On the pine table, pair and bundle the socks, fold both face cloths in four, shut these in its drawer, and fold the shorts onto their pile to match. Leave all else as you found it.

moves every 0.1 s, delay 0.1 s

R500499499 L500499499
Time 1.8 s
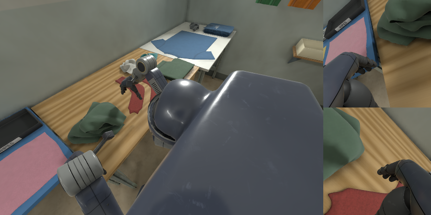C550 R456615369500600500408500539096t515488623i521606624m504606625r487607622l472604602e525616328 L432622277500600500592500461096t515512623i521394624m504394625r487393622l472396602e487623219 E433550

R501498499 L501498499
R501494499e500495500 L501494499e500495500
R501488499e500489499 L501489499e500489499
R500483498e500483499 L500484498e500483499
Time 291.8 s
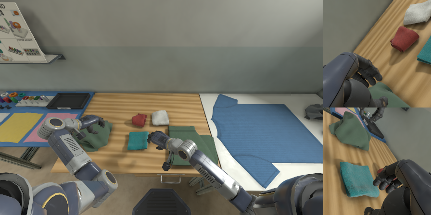C549 R488660318472594520423466554042t515519624i521576626m504575625r488576622l472578609e580628242 L408647336503600508458508410030t514475624i521431625m504431625r487430622l472428609e442630262 E500549

B458525499
B452528499
L498500498 B449530498
B448530498
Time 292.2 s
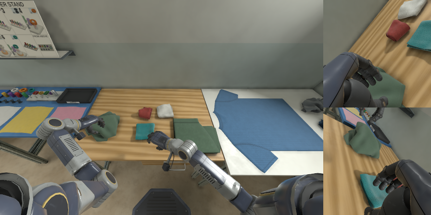C549 R489659319472594520423466554042t515519624i521576626m504575625r488576622l472578609e581628244 L409647337504600508458509410030t514475624i521431625m504431625r487430622l472428609e443630264 E500549

B450529498
B455526499
B462522499
B471517499
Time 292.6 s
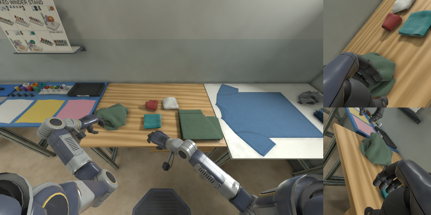C549 R489659320472594520423466554042t515519624i521576626m504575625r488576622l472578609e581628245 L409647338504600508458509410030t514475624i521431625m504431625r487430622l472428609e444630266 E500549

B481511500
hold
hold
hold
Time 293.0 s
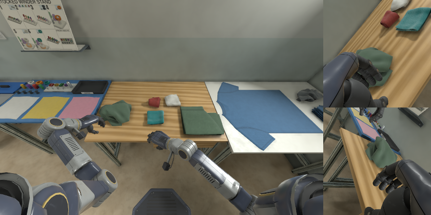C549 R489659320472594520423466554042t515519624i521576626m504575625r488576622l472578609e582628245 L409647338504600508458509410030t514475624i521431625m504431625r487430622l472428609e444630266 E500549

hold
R499499497500500500500
hold
hold
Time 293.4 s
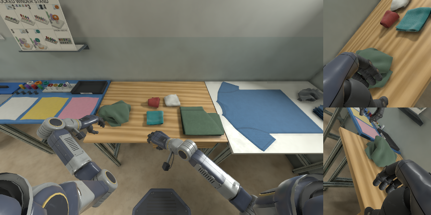C549 R489659319472594520423466554042t515519624i521576626m504575625r488576622l472578609e581628244 L408647337504600508458509410030t514475624i521431625m504431625r487430622l472428609e443630264 E500549

L501500500
hold
hold
hold
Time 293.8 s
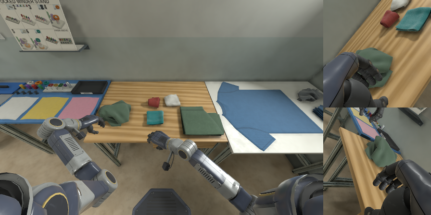C549 R489659319472594520423466554042t515519624i521576626m504575625r488576622l472578609e581628244 L409647337504600508458509410030t514475624i521431625m504431625r487430622l472428609e443630264 E500549

R499499499
R498497502501500501500
R495495505503500501500
R492494507504500501500
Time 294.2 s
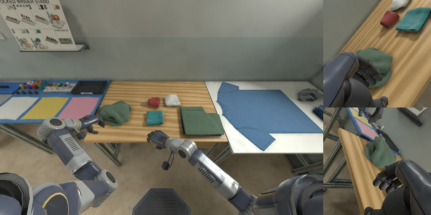C549 R488659320471593521424465554042t515519624i521576626m504575625r488576622l472578609e580628244 L409647337504600508458509410030t514475624i521431625m504431625r487430622l472428609e443630264 E500549

R489493509504500502500e488504503
R486491510505501503500e486504504
R484491510505501503500e482505502
R483492509505501503500e479506499
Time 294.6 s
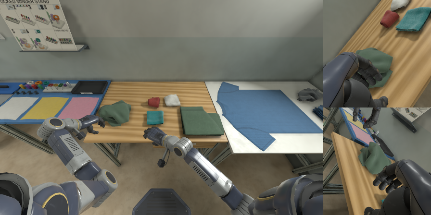C549 R482655325469591527425459552042t515519624i521576626m504575625r488576622l472578609e574630245 L409647337504600508458509410030t514475624i521431625m504431625r487430622l472428609e443630264 E500549

R481493508505501504500e477506497
R481497506505502504500e475505494
R482501502504502503500e475504489
R483506498502503502500e474502486
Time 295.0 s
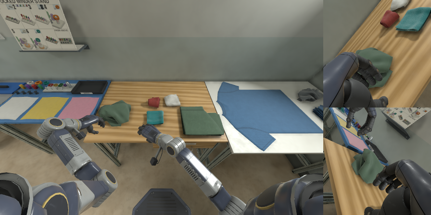C549 R473653329464587535429451550042t515519624i521576626m504575625r488576622l472578609e561633242 L409647337504600508458509410030t514475624i521431625m504431625r487430622l472428609e443630264 E500549

R486512494501504502500
R492517492500505502500e478499478
R501520493498508502500e483498477
R509524494497511502500e485497474
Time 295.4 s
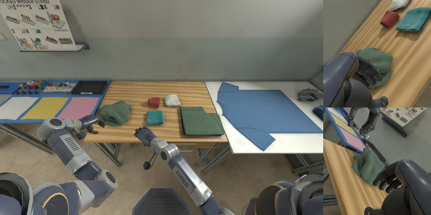C549 R469660327465586537434449555042t515519624i521576626m504575625r488576622l472578609e553633235 L409647337504600508458509410030t514475624i521431625m504431625r487430622l472428609e443630264 E500549

R520525498497515502500e486495473 L501499499
R532524502498518503500e489493473
R542523503498520504500e491492474
R549522502499522504500e491491474
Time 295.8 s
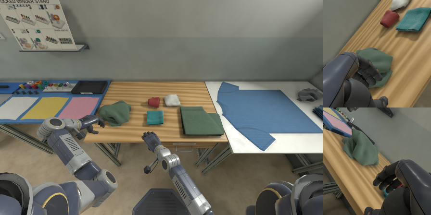C549 R479671327470586541452449571042t515519624i521576626m504575625r488576622l472578609e547631223 L409647337504600508458509410030t514475624i521431625m504431625r487430622l472428609e443630264 E500549

R554521500500522503500
R556520495501520502500
R556519490501518501500
R555517486502516500500e495489479
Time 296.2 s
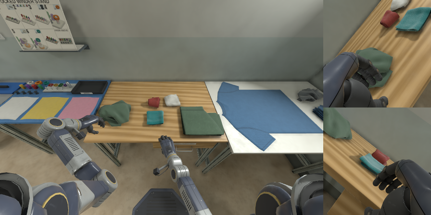C549 R506681326482585550481447583042t515519624i521576626m504575625r488576622l472578609e545626210 L409647337504600508458509410030t514475624i521431625m504431625r487430622l472428609e443630264 E500549

R552515482502514499500e494489481
R547513480502511499500e496490483
R543511480502509498500
R538508481502508498500
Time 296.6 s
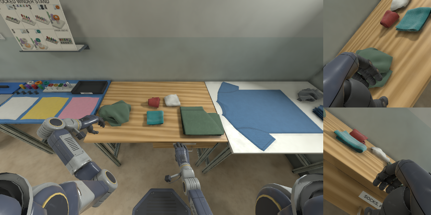C549 R526687319491583554494445583042t515519624i521576626m504575625r488576622l472578609e544622204 L409647337504600508458509410030t514475624i521431625m504431625r487430622l472428609e443630264 E500549

R532506482502506498500
R527504484501505498500e498493491
R521503487501504498500e497494493
R516502490e499496495
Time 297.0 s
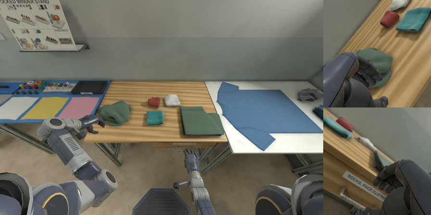C549 R539689312498582557499443582042t515519624i521576626m504575625r488576622l472578609e545619199 L408647337504600508458509410030t514475624i521431625m504431625r487430622l472428609e443630265 E500549

R510501493
hold
hold
Rt500501500i500499500r500499500l500498500
R500503503t500505500i500495500m500496500r500494500l500494500
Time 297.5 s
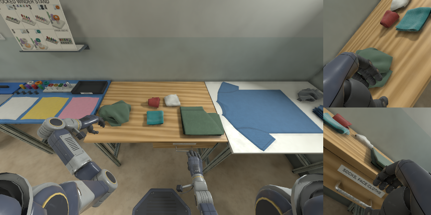C549 R543690310499582557500443582042t515519624i521576626m504575625r488576622l472578609e545618197 L409647337504600508458509410030t514475624i521431625m504431625r487430622l472428609e443630265 E500549

R499507507i500495500l500493500
R497511513501501500500t500504500i500494500m500496500r500494500
R495515517t500504500m500496500
R495517519t500507499i500495499m500498500
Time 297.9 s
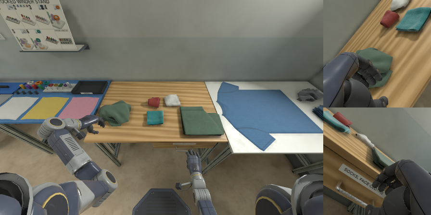C549 R542693313500582558500442582033t515523624i521570626m504571625r488570622l472571609e544620201 L409647337504600508458509410030t514475624i521431625m504431625r487430622l472428609e443630265 E500549

R496516518t500502500i500499500m500498500
R497514515t500506499i500496499m500498500
R498513512t501514496i500492498m500496499
R499512510t499498500i500501500m500499500
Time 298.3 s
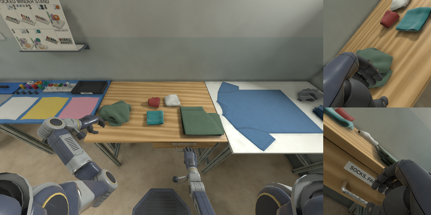C549 R540700321500582558500442582025t516528624i521567625m504568625r488568622l472571609e543626211 L409647337504600508458509410030t514475624i521431625m504431625r487430622l472428609e443630264 E500549

R500511508
R501511508
R500510508t500496501
R500509507
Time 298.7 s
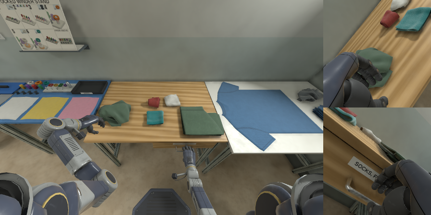C549 R540706326500582558500442582026t514527624i521567625m504567625r488568622l472571609e545629219 L409647337504600508458509410030t514475624i521431625m504431625r487430622l472428609e443630264 E500549

R500509506
R501508505
R501507504
R500506503
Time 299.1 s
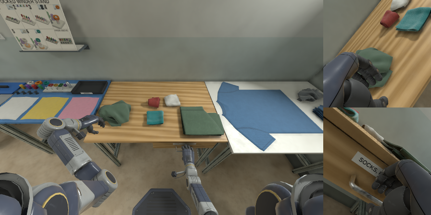C549 R540710329500582558500442582027t515526624i521567625m504567625r488568622l472571609e546631224 L409647337504600508458509410030t514475624i521431625m504431625r487430622l472428609e443630264 E500549

R500505502
R501503500
R500501499
hold
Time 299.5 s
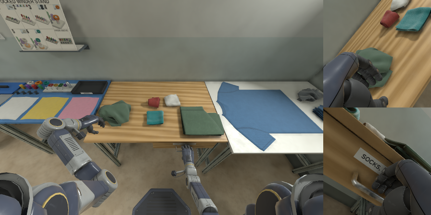C549 R540712330500582558500442582027t515526624i521567625m504567625r488568622l472571609e547631226 L409647337504600508458509410030t514475624i521431625m504431625r487430622l472428609e443630264 E500549

hold
R501500500t500504500i500497500m500497500r500495500l501496500
Rt500505500i500496500m500496500r500494500l501495500
Ri500496500m500496500r500494500l500495500
Rt500504500i500496500m500496500r500494500l500496500
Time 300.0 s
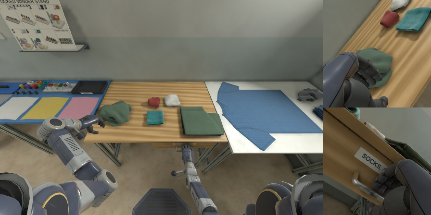C549 R540713330500582558500442582020t515529624i521564625m504564625r488563622l473567609e547631226 L409647337504600508458509410030t514475624i521431625m504431625r487430622l472428609e443630264 E500549

Rt500503500i500496500m500496500r500494500l500496500
Rt500503500i500496500m500496500r500494499l500496500
Rt500504500i500496500m500496500r500494499l500496500
Rt500504500i500496500m500496500r500499499l500496500
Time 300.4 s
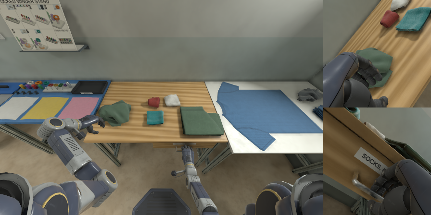C549 R540712330500582558500442582011t515533624i521560625m504559625r488557622l472562609e547631226 L409647337504600508458509410030t514475624i521431625m504431625r487430622l472428609e443630264 E500549

Rt500504500i500495500m500496500l500496500
Rt500504500i500495500m499496500l500496500
Rt500504500i500495500m499495500l500496500
Rt500501500i500495500m500495500l500496500
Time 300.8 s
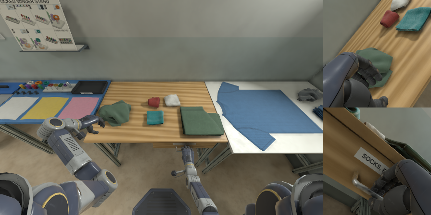C549 R540713330500582558500442582003t515537624i521555625m504555625r488557622l472557609e547631226 L409647337504600508458509410030t514475624i521431625m504431625r487430622l472428609e443630264 E500549

Rt501511496i500494497m501498498r500498499l500495500
Rt503524489i499487493m501496496r500497499
Rt504533482i498482490m501493495r500496498l501499500
Rt504531483i498484492m500493496l502497499
